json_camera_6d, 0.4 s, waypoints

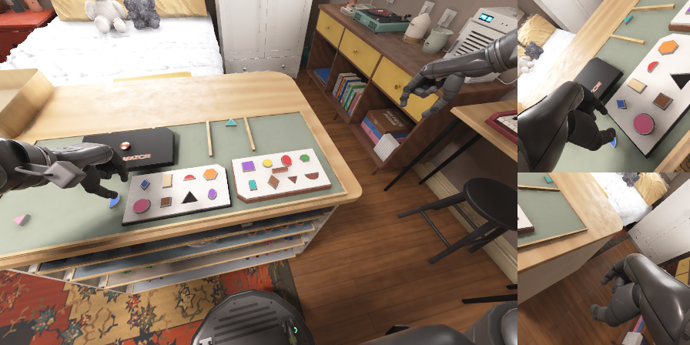R 388 -162 480, -3 61 79, -61 -64 46, 24, tips 15 20 124, 15 74 126, 6 43 74, -10 40 66, -22 39 60. L -302 27 415, -3 60 80, -12 79 -60, 14, tips 15 -27 125, 15 -68 126, 6 -43 74, -10 -41 66, -21 -39 60. Base. Camera 417, 3 -60 -80
{"right": {"position": [0.388, -0.162, 0.480], "rotation": [-0.789, 0.471, -0.393, -0.613, -0.640, 0.464], "gripper": 0.024, "thumb": [0.015, 0.020, 0.124], "index": [0.015, 0.074, 0.126], "middle": [0.006, 0.043, 0.074], "ring": [-0.010, 0.040, 0.066], "little": [-0.022, 0.039, 0.060]}, "left": {"position": [-0.302, 0.027, 0.415], "rotation": [0.992, 0.115, -0.051, -0.123, 0.789, -0.602], "gripper": 0.014, "thumb": [0.015, -0.027, 0.125], "index": [0.015, -0.068, 0.126], "middle": [0.006, -0.043, 0.074], "ring": [-0.010, -0.041, 0.066], "little": [-0.021, -0.039, 0.060]}, "base": [0.000, 0.000, 0.000]}

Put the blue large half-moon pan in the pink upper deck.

{"right": {"position": [0.388, -0.162, 0.480], "rotation": [-0.789, 0.471, -0.393, -0.613, -0.640, 0.464], "gripper": 0.024, "thumb": [0.015, 0.020, 0.124], "index": [0.015, 0.074, 0.126], "middle": [0.006, 0.043, 0.074], "ring": [-0.010, 0.040, 0.065], "little": [-0.021, 0.039, 0.059]}, "left": {"position": [-0.327, 0.042, 0.415], "rotation": [0.967, -0.182, 0.176, 0.251, 0.777, -0.577], "gripper": 0.014, "thumb": [0.015, -0.027, 0.125], "index": [0.015, -0.067, 0.126], "middle": [0.006, -0.043, 0.074], "ring": [-0.010, -0.041, 0.066], "little": [-0.021, -0.039, 0.060]}, "base": [0.000, 0.000, 0.000]}
